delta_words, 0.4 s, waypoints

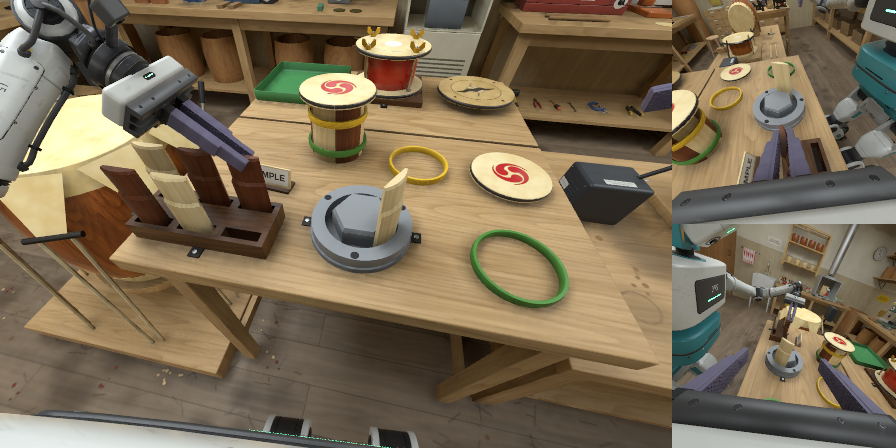R 320 126 203, -90 36 26, 21 -16 96, 128. L -154 249 358, 75 64 -16, -21 0 -98, 13. Base. Head 6 49. Camera 403, 0 76 65, 100 0 0

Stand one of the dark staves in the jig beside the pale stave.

R right 0 L up 37 tipaway 0 close 13 B500500500
